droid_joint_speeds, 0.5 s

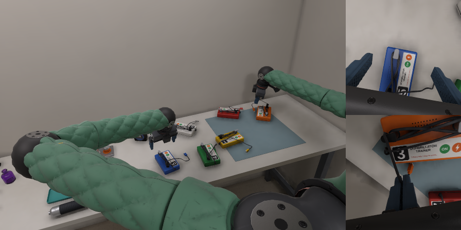R joints 63 31 -54 56 56 -78 -41, 1059 -374 74, 26 2 -97, -82 54 -21, 1. L joints 91 50 -110 106 62 -63 -105, 828 273 114, 38 6 -92, 15 -99 0, 102. Torso joints 733. Camera -66 406 845, 82 -18 -54, -26 -96 -8

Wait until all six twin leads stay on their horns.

[-0.06, 0.13, -0.07, 0.30, 0.05, -0.03, -0.51, 1.00, 0.00, 0.00, 0.00, 0.00, 0.00, 0.00, 0.00, 0.07, 0.000]
